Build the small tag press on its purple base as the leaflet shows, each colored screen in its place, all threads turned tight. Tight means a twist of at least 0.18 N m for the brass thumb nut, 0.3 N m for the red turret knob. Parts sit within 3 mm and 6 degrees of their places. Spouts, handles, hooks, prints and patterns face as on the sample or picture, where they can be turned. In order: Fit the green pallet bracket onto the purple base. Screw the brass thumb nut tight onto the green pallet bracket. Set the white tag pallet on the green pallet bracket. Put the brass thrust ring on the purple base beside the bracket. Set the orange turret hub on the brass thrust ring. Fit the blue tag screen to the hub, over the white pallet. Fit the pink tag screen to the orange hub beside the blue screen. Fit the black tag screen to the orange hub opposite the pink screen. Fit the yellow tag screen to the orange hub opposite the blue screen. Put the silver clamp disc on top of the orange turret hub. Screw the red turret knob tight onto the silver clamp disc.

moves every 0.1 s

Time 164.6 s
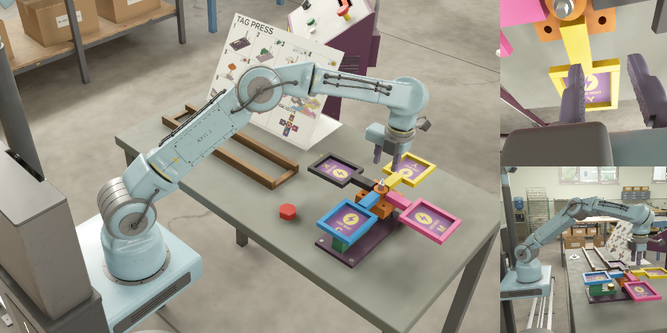C538 R585703513500600500425500566037e503646514

R452497520500492500500
R449502520500492500500
R449505520500492501500
R449505521500492501500
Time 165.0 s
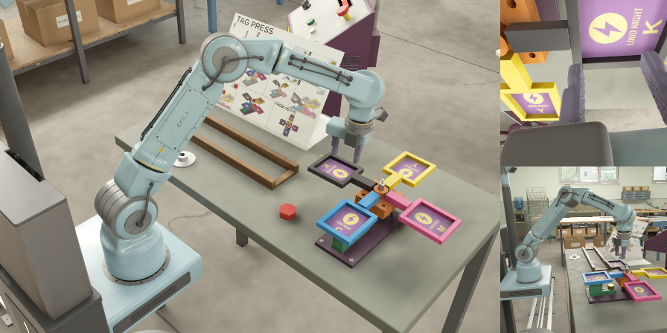C538 R561704523500600500417500555048e485630519

R449506521500492500500
R449505520500492500500
R449505520500492501500
R450506520500493501500
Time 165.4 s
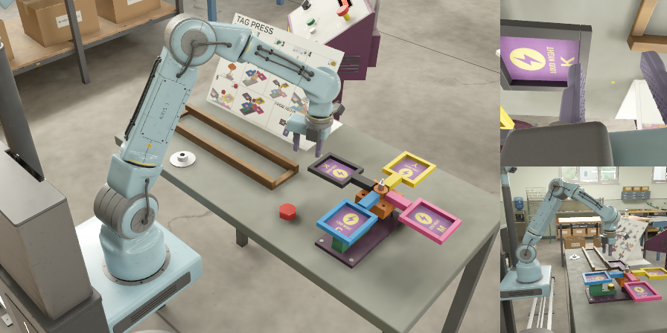C538 R538707532500600500410500544048e467620520

R449506521500493500500
R450505520500492500500
R450505520500492501500
R450506520500493501500
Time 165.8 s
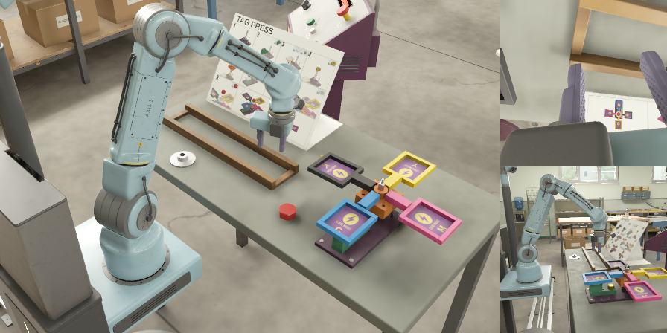C538 R516709541500600500406500534048e453614517

R449506521500492500500
R450505520500492500500
R451505520500492501500
R450506521500492501500
